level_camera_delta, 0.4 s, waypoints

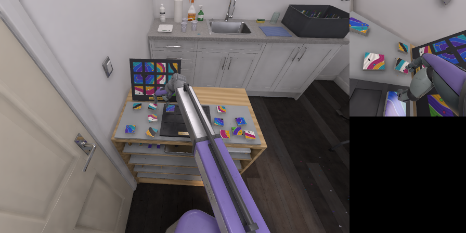R -86 681 694, 0 100 -1, -90 0 43, 62, tips 15 9 122, 24 86 123, 6 86 123, -9 32 79, -18 32 70. Base. Camera 751, 0 76 65, 100 0 0

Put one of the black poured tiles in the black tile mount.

R405500510501571500501t500500500i500500500m500500500r500500499l500501500 B500500500
